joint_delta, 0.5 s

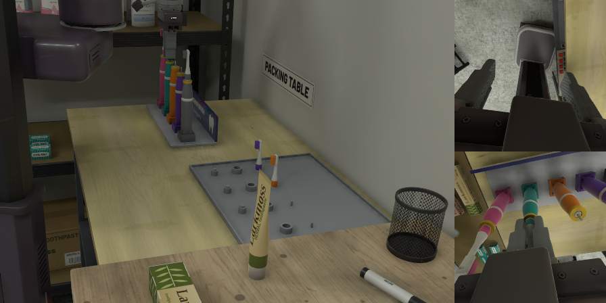R joints 13 40 16 92 0 31 55, 476 -283 192, 1 0 -100, -93 -37 -1, 13. L joints -17 -2 26 117 0 39 17, 333 105 327, 0 0 -100, 0 -100 0, 94. Torso joints 874. Base. Camera -1050 -503 549, 92 3 -39, 5 -100 5

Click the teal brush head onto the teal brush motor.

R501496502505503500497514 L500498499500500502500500 T499 B500500500
